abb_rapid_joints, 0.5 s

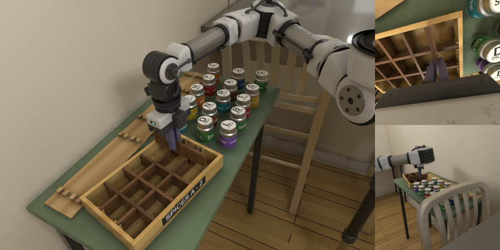R joints 41 98 -89 117 -80 87 85, 642 135 80, -5 0 -100, -15 -99 0, 7. Torso joints 586. Base. Camera 297 578 585, 44 -65 -62, -86 -51 -7
MoveAbsJ [40.8,98.1,-89.2,117.3,-79.9,87.5,84.7], vmax, fine, tool0;
g_MoveTo 7.1;
Set_torso [586.2];
Set_base [0.0,0.0,0.0];

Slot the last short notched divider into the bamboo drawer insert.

MoveAbsJ [40.7,97.6,-90.1,116.9,-80.7,87.0,84.4], vmax, fine, tool0;
g_MoveTo 0.1;
